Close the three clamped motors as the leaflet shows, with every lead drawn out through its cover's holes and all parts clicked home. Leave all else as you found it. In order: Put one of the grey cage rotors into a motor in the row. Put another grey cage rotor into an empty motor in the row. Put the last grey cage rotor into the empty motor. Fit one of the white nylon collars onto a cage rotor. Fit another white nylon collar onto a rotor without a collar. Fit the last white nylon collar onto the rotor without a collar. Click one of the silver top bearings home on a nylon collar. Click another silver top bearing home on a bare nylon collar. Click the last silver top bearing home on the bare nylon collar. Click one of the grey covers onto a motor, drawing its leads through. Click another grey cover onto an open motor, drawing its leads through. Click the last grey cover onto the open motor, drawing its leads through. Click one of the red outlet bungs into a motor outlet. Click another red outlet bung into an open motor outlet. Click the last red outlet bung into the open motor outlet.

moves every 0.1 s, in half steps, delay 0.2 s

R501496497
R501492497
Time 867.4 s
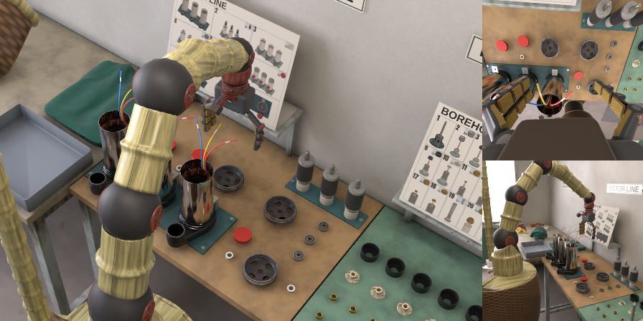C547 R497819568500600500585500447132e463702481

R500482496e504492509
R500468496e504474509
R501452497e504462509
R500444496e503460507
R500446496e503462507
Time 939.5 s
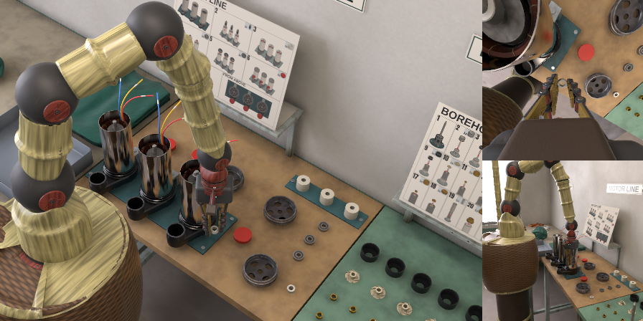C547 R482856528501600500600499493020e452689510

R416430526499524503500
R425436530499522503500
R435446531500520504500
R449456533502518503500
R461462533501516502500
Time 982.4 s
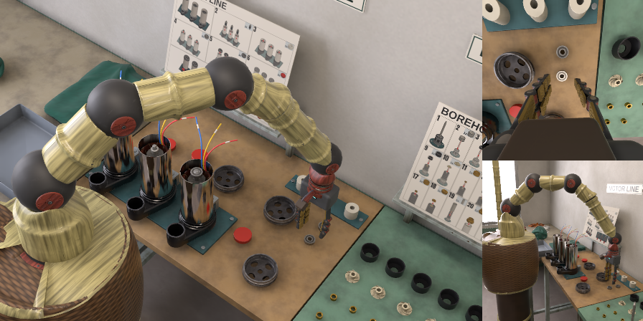C547 R554876540500600500578500438054e491728515

R497532502
R496526500
R497518499
R496508497
hold
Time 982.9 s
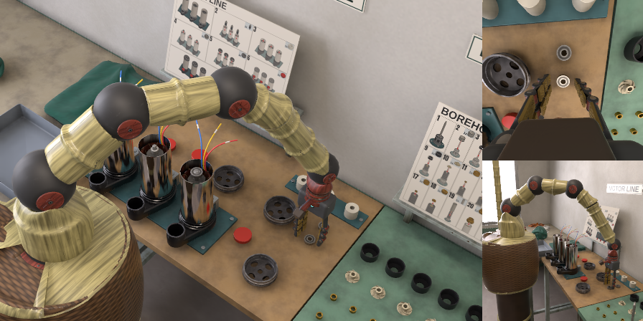C547 R553886541500600500578500438054e492736516

hold
R496496500500500500466
hold
hold
hold
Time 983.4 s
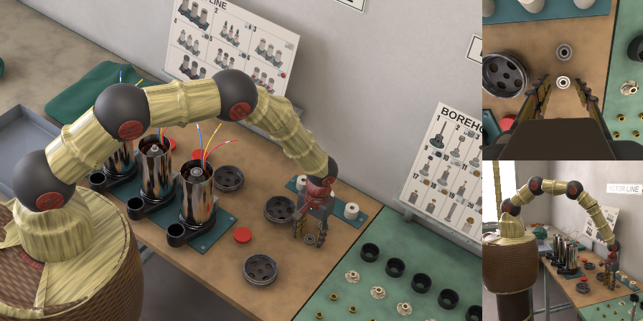C547 R553887541500600500578500438054e493736516

hold
hold
hold
hold
hold
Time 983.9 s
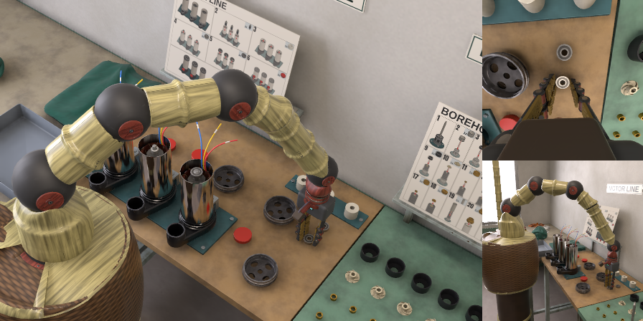C547 R553887541500600500578500438031e493736516

hold
hold
hold
R497486499
R496472500
R493448499
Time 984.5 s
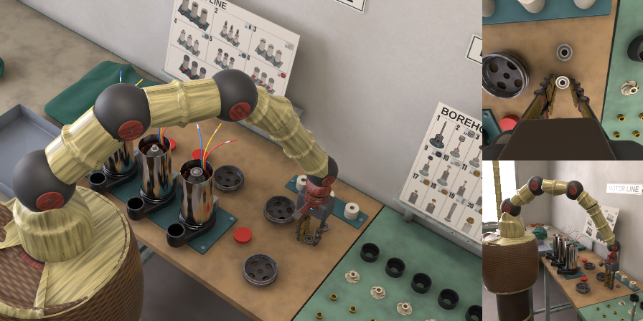C547 R553886541500600500578500438030e492735516

R487428498
R483406498
R471398498
R453400498
R437410498498498501500
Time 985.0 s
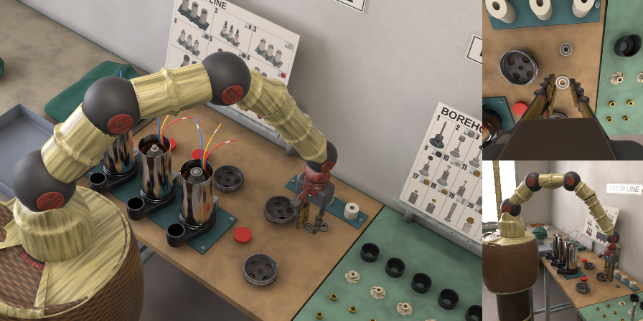C547 R549865540501600501578500438030e486719514

R423420497
R414430497
R409436496
R407436497
R405438498
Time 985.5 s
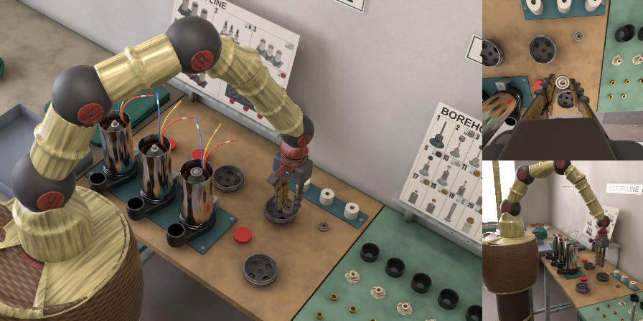C547 R528846540501600500579499438030e470697512

R406440499
R404442500
R402444501
R401446507
R399450512
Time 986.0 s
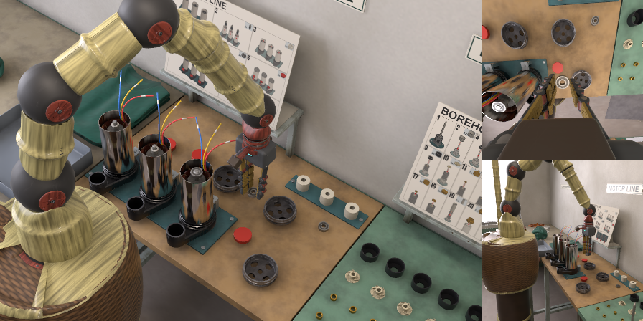C547 R503832540501600500579499438030e450681508

R401456519499498503500
R404462525
R412470531
R418476534e457480505
R419480543
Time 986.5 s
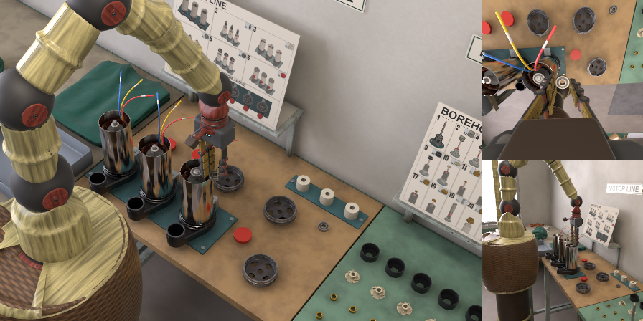C547 R479822546501600499579499439030e431671505

R415482554
R412486560
R413488566
R418492571
R423498572
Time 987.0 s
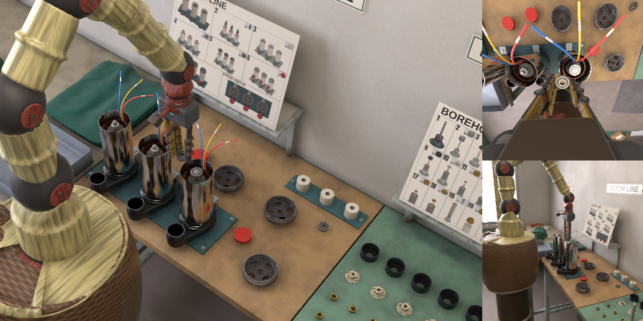C547 R457819561501600499579498439030e420668508

R437504567
R450510555
R468518534504498503500
R482524517
R493526504
